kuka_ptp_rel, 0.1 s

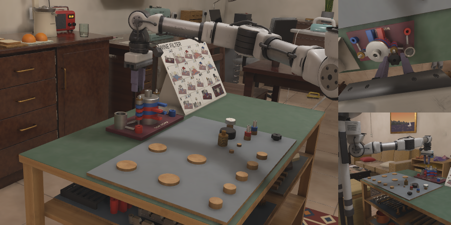R joints 27 94 -87 57 -89 95 -165, 906 12 153, 0 0 -100, -25 97 -1, 32. Torso joints 596. Base. Camera -31 969 497, 61 -73 -31, -76 -65 6

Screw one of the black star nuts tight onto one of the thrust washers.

PTP_REL {A1 0.38, A2 -0.31, A3 -0.17, A4 0.63, A5 -0.14, A6 -0.31, A7 0.24}
GRIP(0.1)
